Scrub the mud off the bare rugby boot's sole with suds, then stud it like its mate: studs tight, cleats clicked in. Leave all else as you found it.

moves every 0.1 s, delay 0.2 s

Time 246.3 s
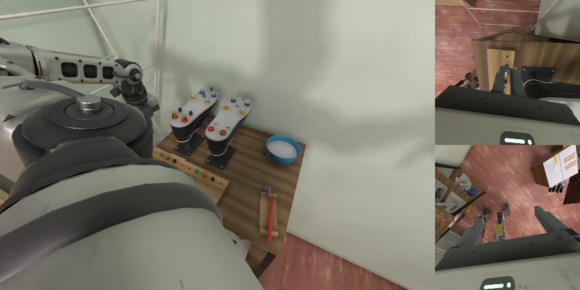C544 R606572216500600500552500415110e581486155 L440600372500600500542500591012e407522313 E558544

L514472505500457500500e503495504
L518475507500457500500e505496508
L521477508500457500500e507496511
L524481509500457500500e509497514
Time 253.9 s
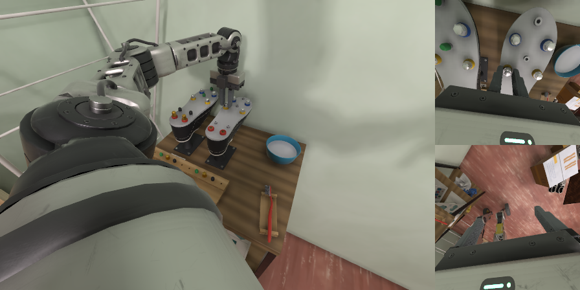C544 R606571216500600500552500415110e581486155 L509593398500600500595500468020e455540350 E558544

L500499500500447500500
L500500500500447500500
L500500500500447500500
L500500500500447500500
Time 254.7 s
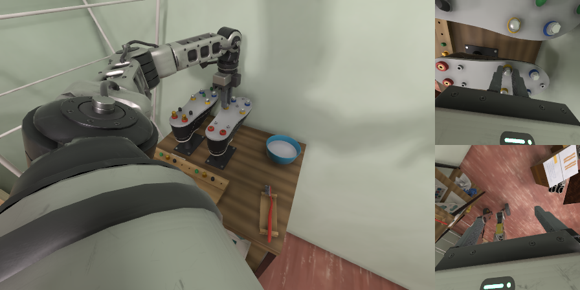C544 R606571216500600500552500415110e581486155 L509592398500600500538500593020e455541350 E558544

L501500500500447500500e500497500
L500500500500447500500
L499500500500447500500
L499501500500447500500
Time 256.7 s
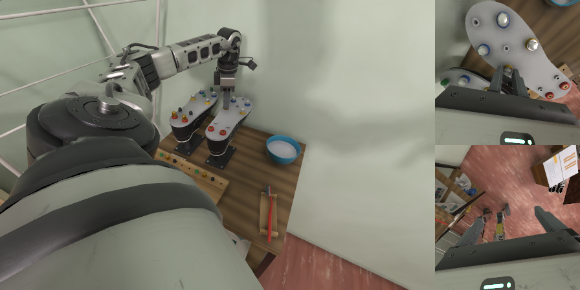C544 R606571216500600500552500415110e581486155 L509593398500600500497500400020e455542350 E558544

L500500500500500500500
hold
hold
hold
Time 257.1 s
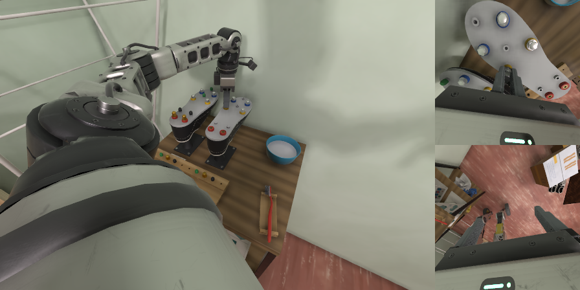C544 R606571216500600500552500415110e581486155 L509593398500600500497500400012e455542350 E558544

L500500500500522500500
L500500500500545500500
L500500500500552500500
L500500501500552500500
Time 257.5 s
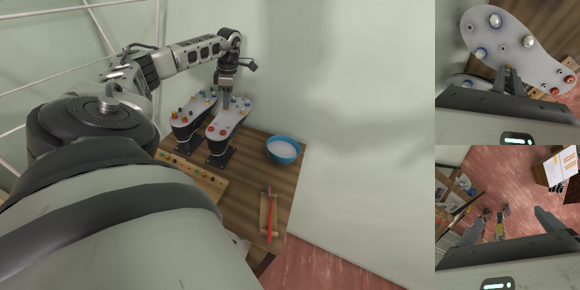C544 R606571216500600500552500415110e581486155 L509593398500600500464500407012e455542350 E558544

L500500501500553500500
L500500501500553500500e499495500
L500500501500552500500
L500500501500552500500
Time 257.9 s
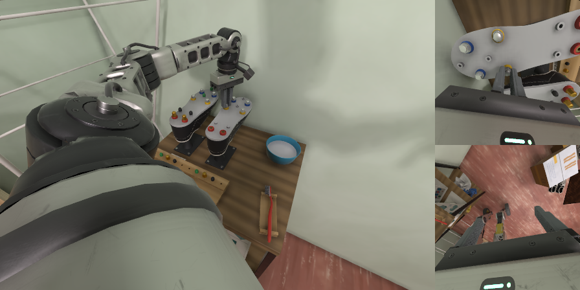C544 R606572216500600500552500415110e581486155 L509593398500600500405500470012e455541350 E558544

L500500501501553500500
L500500501501553500500
L500500501500553500500
L501500501500553500500
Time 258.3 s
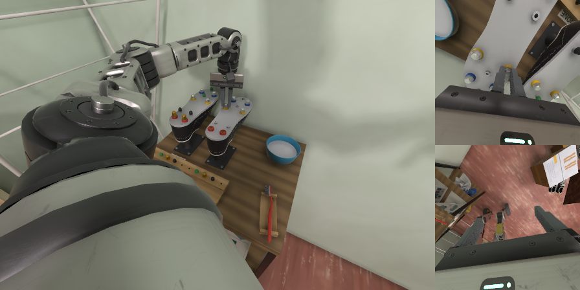C544 R606571216500600500552500415110e581486155 L509593398500600500412500547012e455541350 E558544

L501500501500552500500
L501500501500552499500
L501500501500553499500
L501500501500553500500
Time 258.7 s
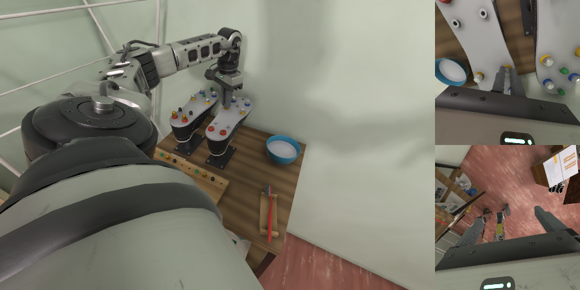C544 R606571216500600500552500415110e581486155 L509593398500600500472500596012e455541350 E558544

L501499500500553500500
L501499500500553500500
L501499500500553499500
L501499500500553499500
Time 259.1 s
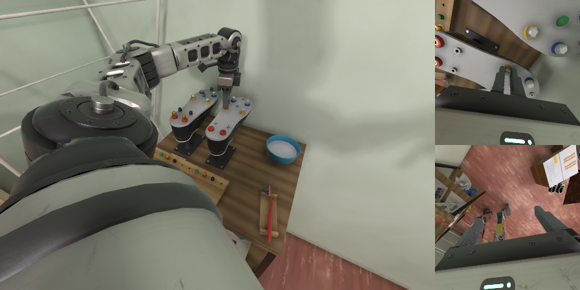C544 R606571216500600500552500415110e581486155 L509593398499600500541500591012e455541350 E558544

L501499500500553500500
L501499500500552500500
L501499500500552500500
L501499500500553500500
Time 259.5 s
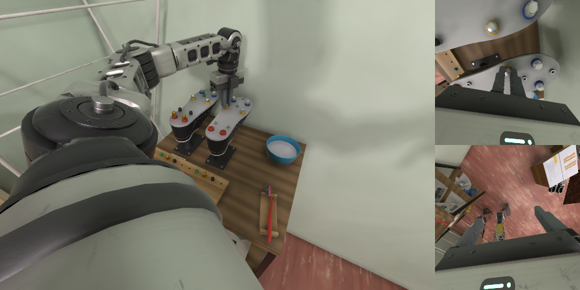C544 R606571216500600500552500415110e581486155 L509593398500600500594500534012e455541350 E558544

L500499500500553500500
L500499500500549500500
L500499500500532500500
L500499500500514500510
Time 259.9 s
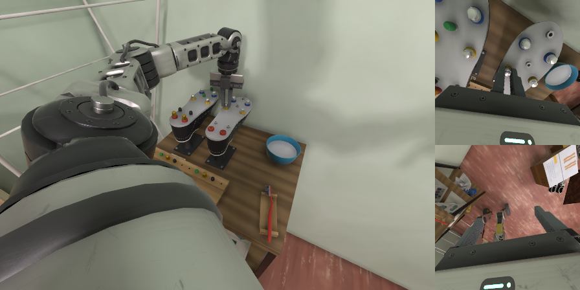C544 R606571216500600500552500415110e581486155 L509593398500600500588500453012e455541350 E558544

L500499500500504500508
L500500500
hold
hold
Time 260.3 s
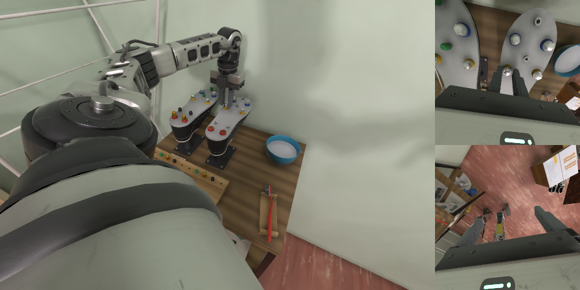C544 R606571216500600500552500415110e581486155 L509592398500600500585500447020e455540350 E558544

hold
L500500500500478500500
L500500500500455500500
L500500500500447500500
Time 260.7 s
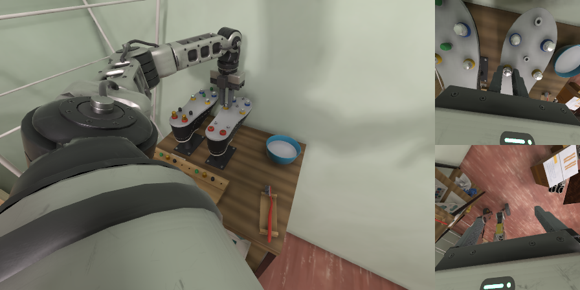C544 R606571216500600500552500415110e581486155 L509593398500600500595500468020e455541350 E558544

L500500500500447500500
L500500500500447500500e498497499
L500500500500447499500
L500500500500447499500
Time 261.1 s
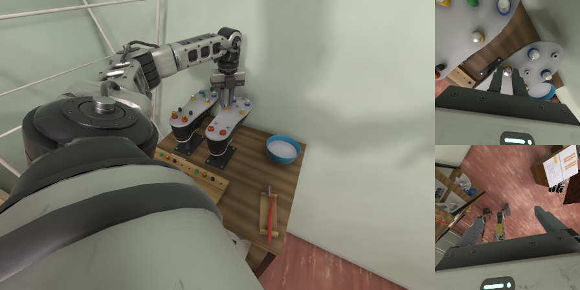C544 R606571216500600500552500415110e581486155 L509593398500600500593500537020e455540350 E558544

L500500500500447500500
L500500500500447500500
L500500500500447500500
L500500500500447500500
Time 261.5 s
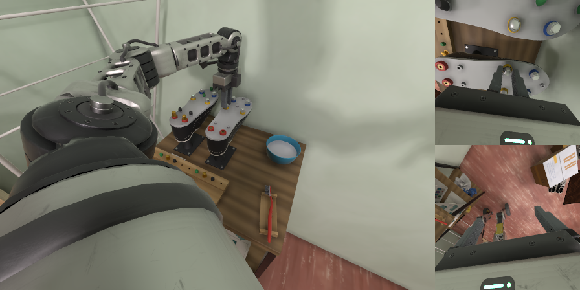C544 R606571216500600500552500415110e581486155 L509593398500600500528500596020e455540350 E558544

L500500500500447500500
L500500500500448500500
L500500500500448500500
L500500500500447500500
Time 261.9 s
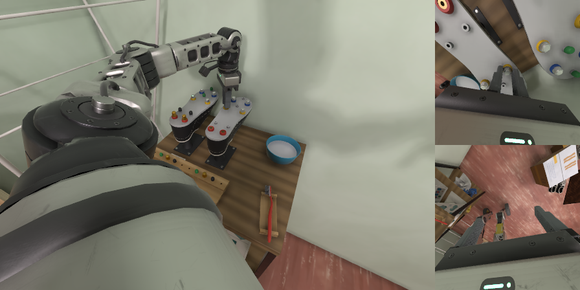C544 R606571216500600500552500415110e581486155 L509593398500600500460500591020e455541350 E558544

L500500500500447500500
L500500500500447500500
L500500500500447500500
L500500500500447500500
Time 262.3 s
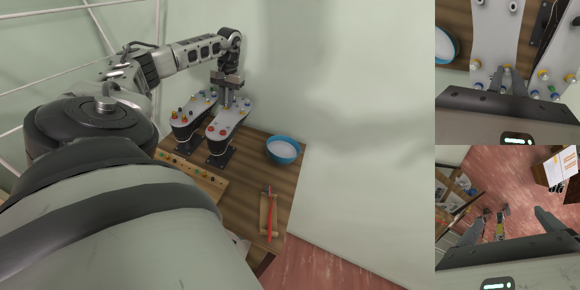C544 R606571216500600500552500415110e581486155 L509593398500600500403500525020e455541350 E558544

L500500500500447500500
L500500500500447500500e499497500
L500500500500447500500
L500499500500447500500
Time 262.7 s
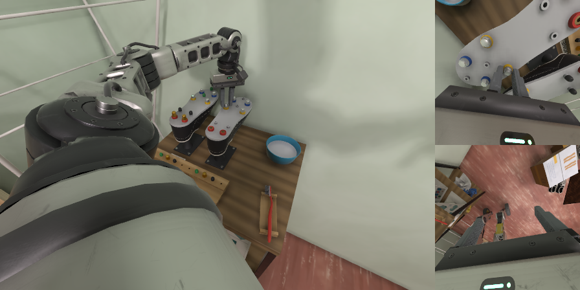C544 R606571216500600500552500415110e581486155 L509593398500600500410500456020e455541350 E558544

L500500499500447500500
L500501500500447500500
L500500500500451500500
L500500500500469500500
